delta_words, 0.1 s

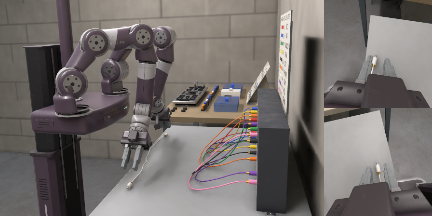R -125 441 1110, -21 70 -68, -96 -2 27, 29. L 2 442 1643, 24 70 67, 94 0 -34, 29. Base. Camera 510, -1 21 98, 100 3 0

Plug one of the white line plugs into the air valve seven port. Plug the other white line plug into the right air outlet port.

R left 2 up 1 away 1 tipaway 0 L left 2 away 1 tipaway 0
